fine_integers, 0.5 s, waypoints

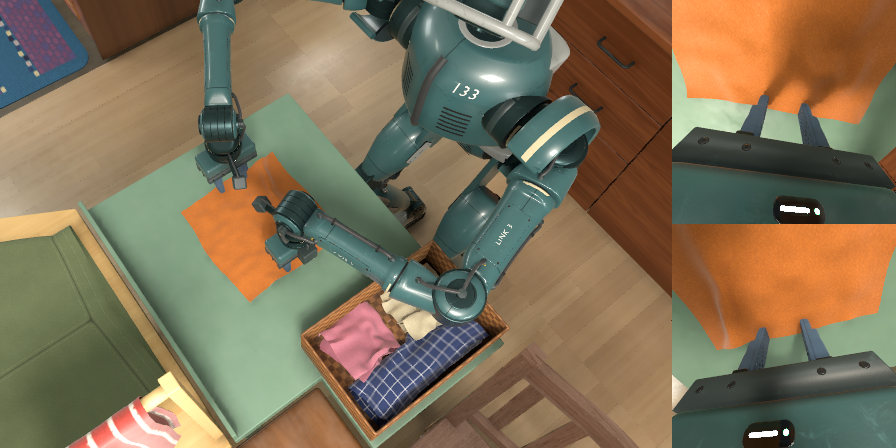R 474 -180 17, 0 0 -100, 100 -1 0, 44. L 467 42 17, -1 0 -100, -100 -1 1, 43. Base. Camera 734 437 1212, -28 -31 -91, -79 61 4
47430,-18007,1670,-22283,-22138,54,4436,46667,4223,1660,22232,-22115,-24,4264,0,0,0

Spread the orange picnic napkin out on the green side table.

47459,-17978,716,-22283,-22142,65,4436,46716,4222,718,22229,-22087,-105,4264,27,33,0
